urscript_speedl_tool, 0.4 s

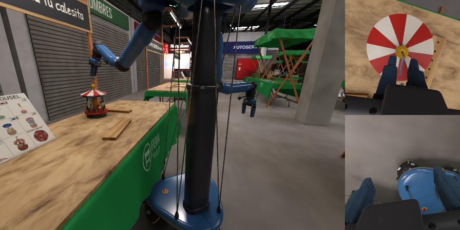R 615 352 1241, 0 100 0, 24 0 -97, 94. L -638 55 1316, -33 94 4, 11 0 99, 20. Base. Camera 1168, 0 28 96, 100 -1 0

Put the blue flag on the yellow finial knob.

speedl(in_tool([0.000, 0.000, 0.000, 0.00, 0.00, 0.00]), a=5) # right
rq_move(0) # right
speedl(in_tool([-0.070, -0.049, -0.074, 0.00, 0.00, 0.00]), a=5) # left
rq_move(174) # left
set_base([0.000, 0.000, 0.000])
